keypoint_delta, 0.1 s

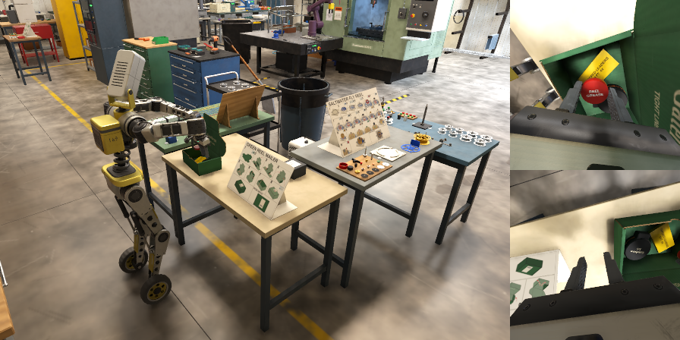R -300 943 1908, 13 99 11, -64 0 77, 32. L -383 998 2143, 0 100 1, 100 0 7, 47. Base. Camera 1120, 0 48 88, 100 0 0

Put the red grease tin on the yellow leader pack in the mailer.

R500500500 L500510500495499500505499501 B500500500
